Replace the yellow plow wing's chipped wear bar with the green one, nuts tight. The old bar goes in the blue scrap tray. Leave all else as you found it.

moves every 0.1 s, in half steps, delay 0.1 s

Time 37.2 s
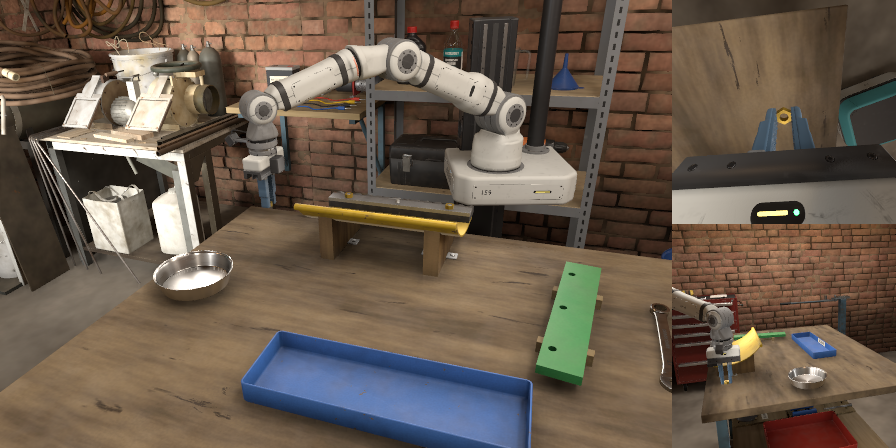C526 R455621535500600500539500592016e536546578

R500498500
hold
R498500499
hold
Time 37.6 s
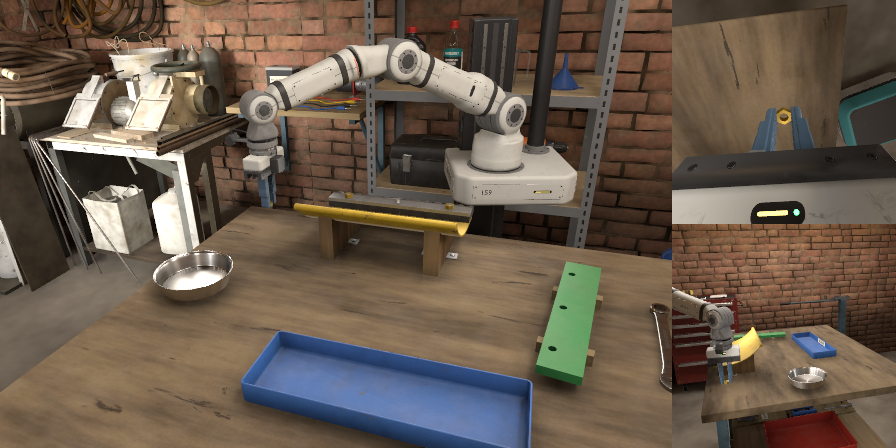C526 R455621535500600500539500592016e536546578

R498500499
hold
hold
R500520500
R500540500
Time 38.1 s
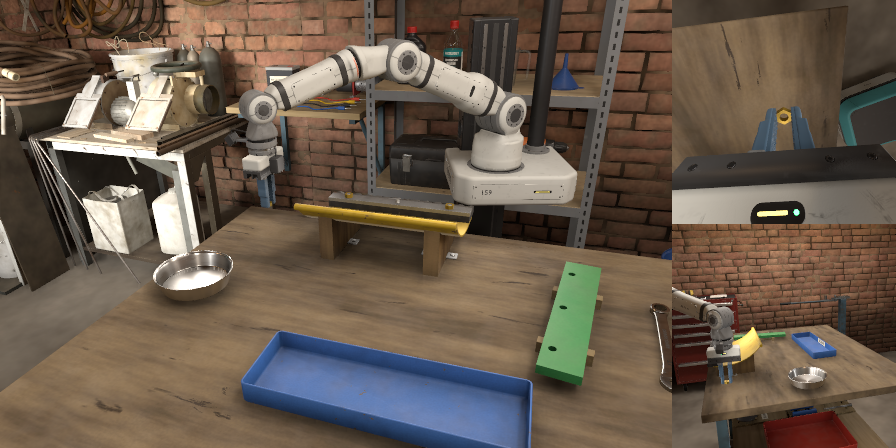C526 R455621535500600500539500592016e536546578

R500550500
R500542500
R502534501
R500526500
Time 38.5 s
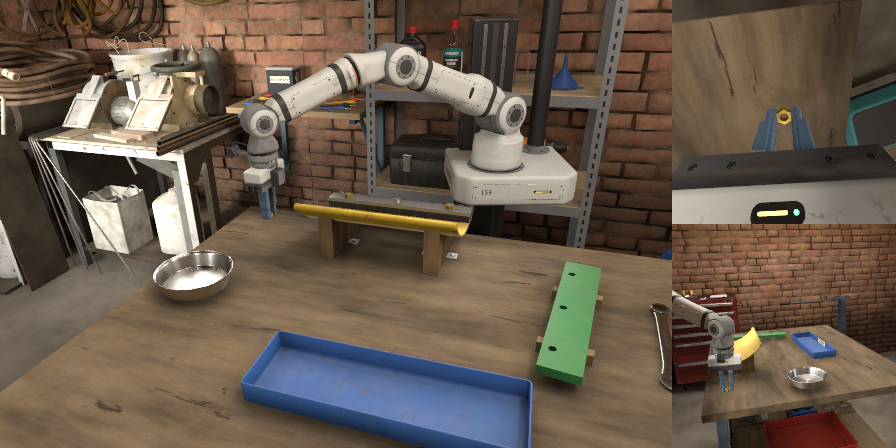C526 R455630535500600500539500592016e535549577

R500516500
R500506500
hold
R500500500
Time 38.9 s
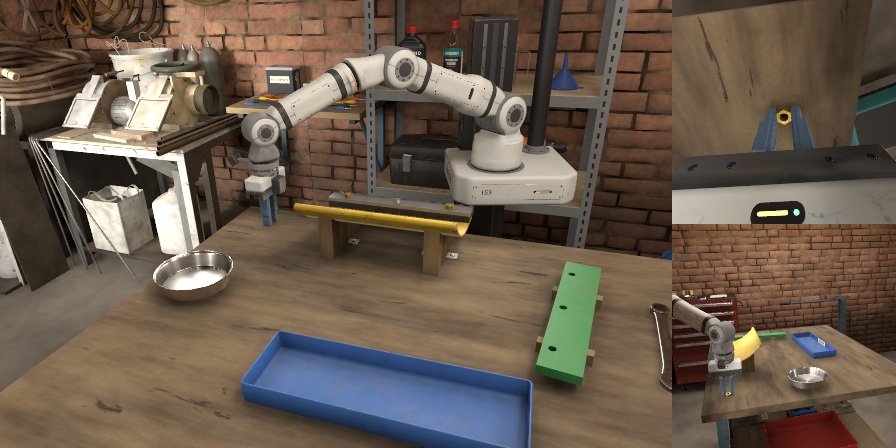C526 R455634535500600500539500592016e534550577

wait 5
R502498501
hold
hold
hold
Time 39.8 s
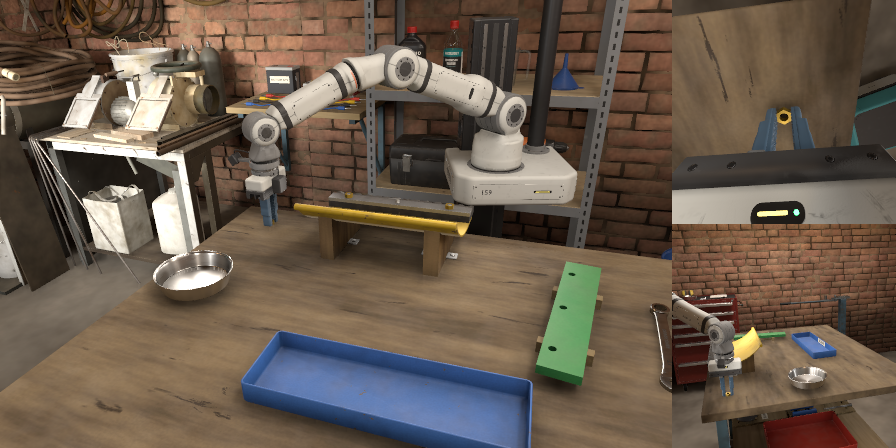C526 R455633535500600500539500592016e534550577

R500500500500500500510
R500500500500500500509
hold
hold
hold
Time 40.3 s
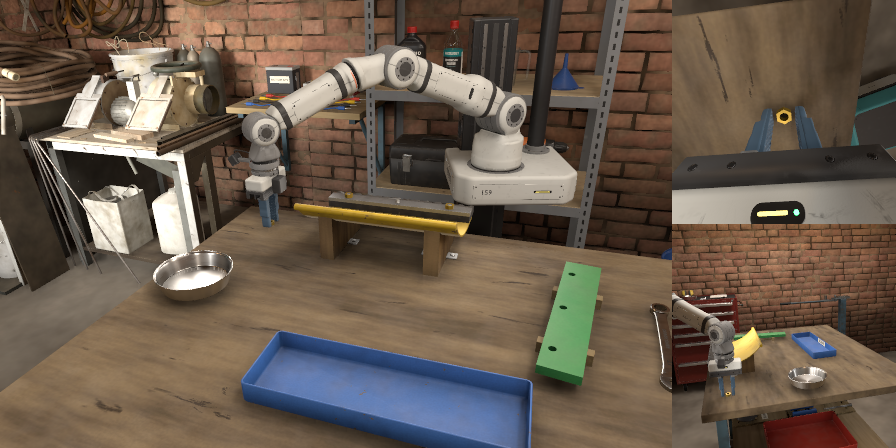C526 R455633535500600500539500592025e534550577

hold
R500462500
R502424501
R505396498494504508500
R512396492491508516500
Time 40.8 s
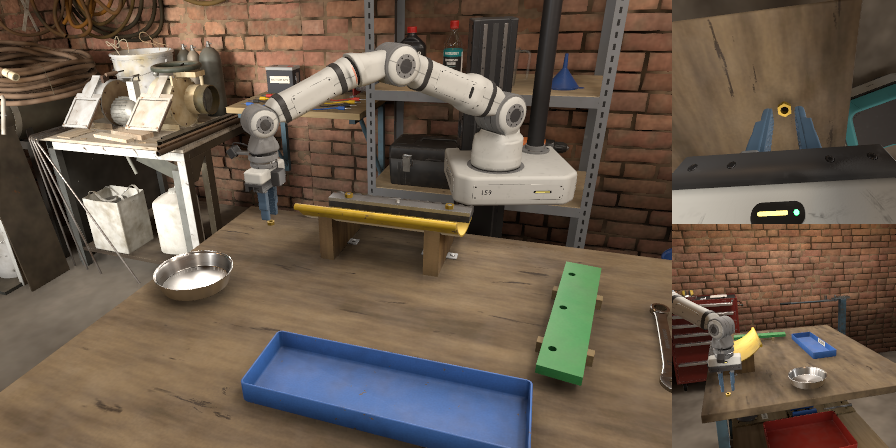C526 R455626535500600500539500592025e535547577

R525406487486512522500
R537424481482516527500
R549440478479518528500
R560450474475518526500
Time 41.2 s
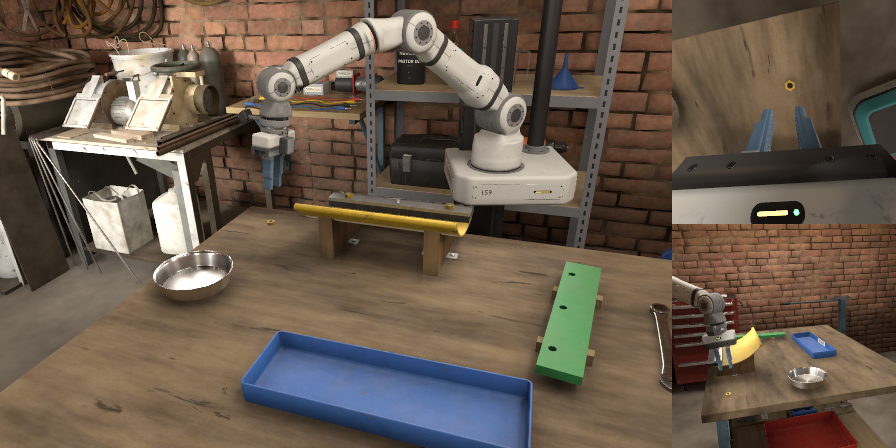C526 R460606532482598490546518587025e552522583

R570462470474518524500
R579474469474518519500
R592484464476520509500
R604492463478520499500
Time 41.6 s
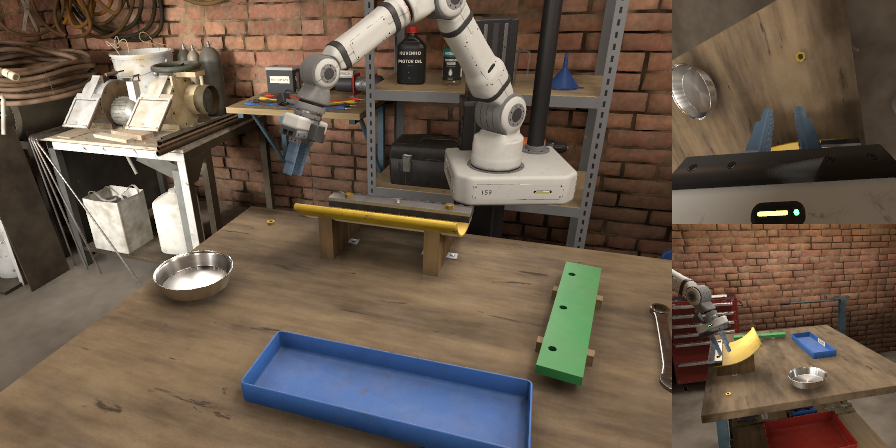C526 R476599525465590476552540575025e569507588

R610496463484520491500
R612500464486520487500
R613500462487522485500
R613500462488522484500
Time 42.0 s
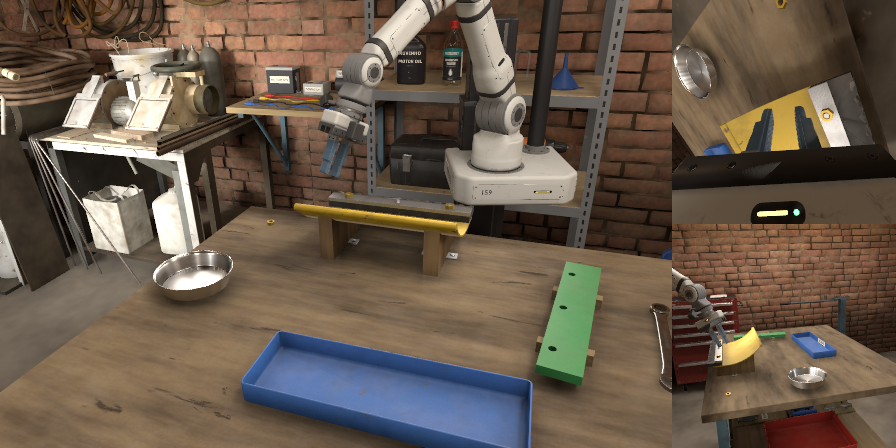C526 R498598518466589470565545561025e582501589

R613500462489522480500
R611502466494520478500
R602502471503520473500
R596502475513518471500
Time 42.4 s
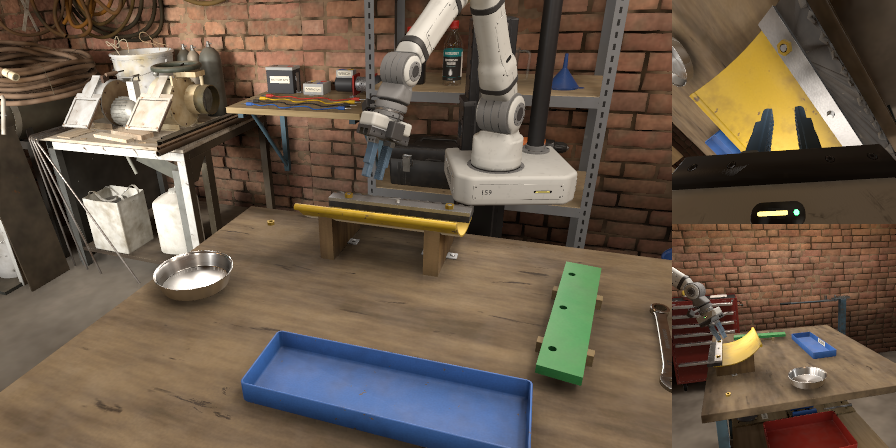C526 R521598510473592470579538547025e590498589

R589504476520518469500
R588506478524518471500
R590508480525518474500
R590514480526516476500
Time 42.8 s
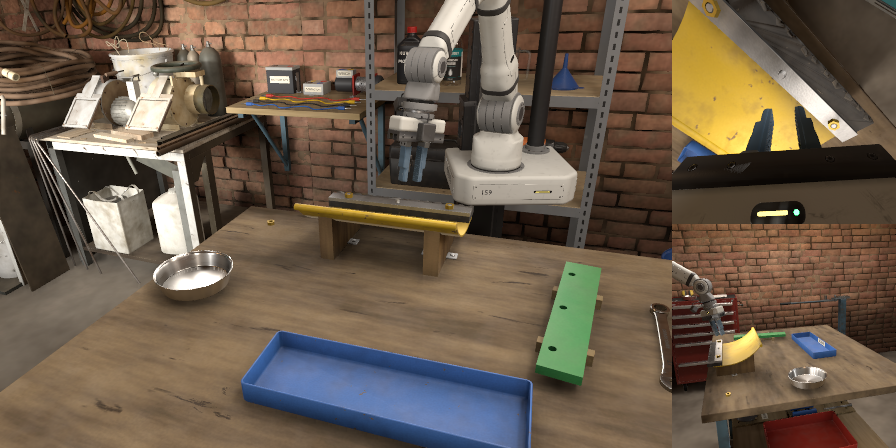C526 R540599506490598486591515539025e592500583

R581524479521512483500
R567534482516516489500
R542526490507548494500
R515510496501586498500
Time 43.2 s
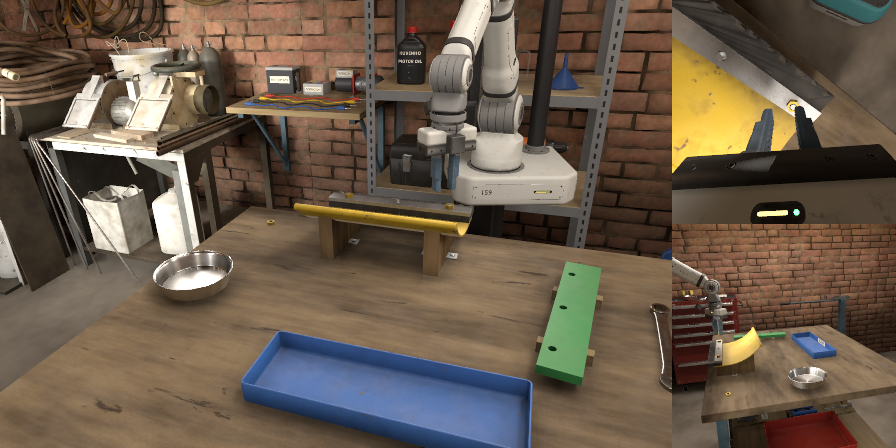C526 R556604502499600500596501528025e594503576

R500500500500608500500
R499500502500612500500
R500500500500614500500
R500498500500614500500
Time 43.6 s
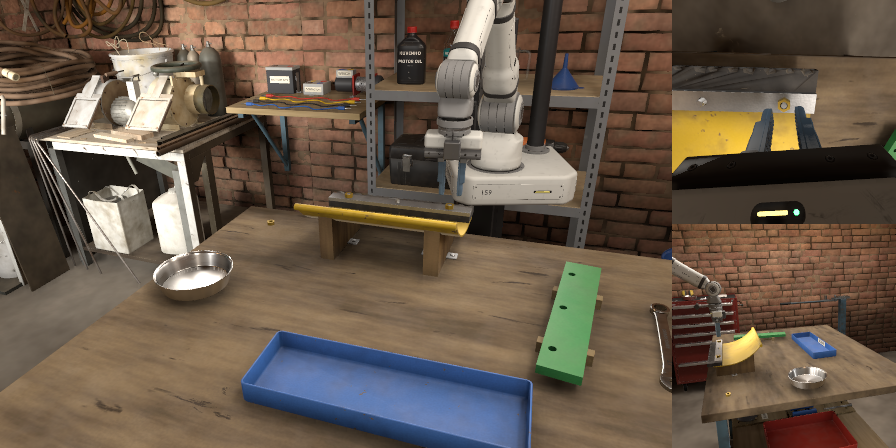C526 R557605502500600500589500455025e594503576

R500498500500612500500
R500500500500612500500
R499500502500614500500
R499500502500614500500
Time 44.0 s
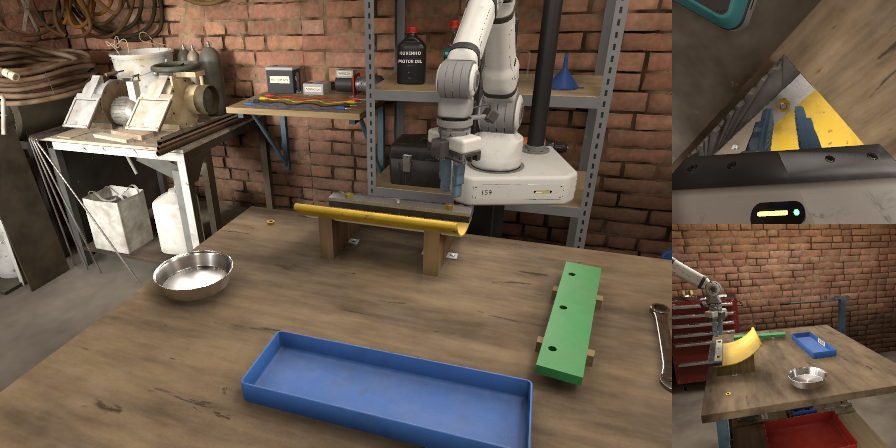C526 R557605501500600500539500408025e593503576

R500500500499612502500
R500500500499612502500
R500500500500612500500
R500500500500606500500
